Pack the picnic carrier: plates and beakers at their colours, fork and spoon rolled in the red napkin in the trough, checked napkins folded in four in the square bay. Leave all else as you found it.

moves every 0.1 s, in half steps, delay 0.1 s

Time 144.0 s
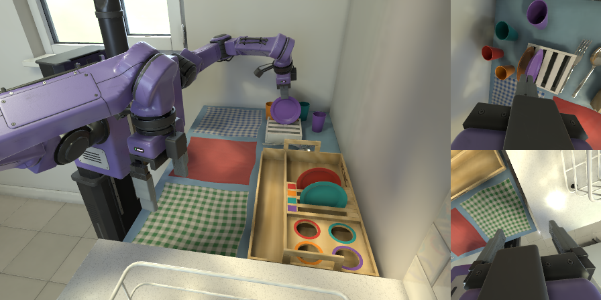C532 R472586350500600500459500409094e398548315 L558602508519592534489537408003e498565555

L513420479
L511436481
L507460488
L504480494
hold
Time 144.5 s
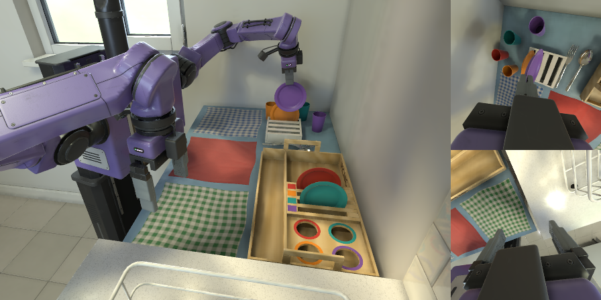C532 R472586350500600500459500409094e398548315 L560589505519592535489537408003e500555552

hold
hold
L499498480500500496500
L500496460500500490500
L499492428499500484500e522464469
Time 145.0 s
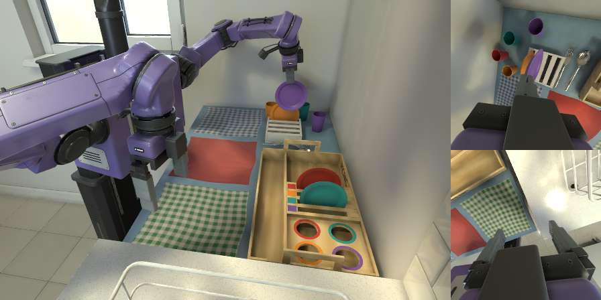C532 R472586351500600500459500409094e398548315 L560589502521591535490537408003e501553550

L499488404499500480500e528450455
L496488386497500476500e533442442
L496488380497500474500e533438432
L496488378497500474500
L496488380497500474500
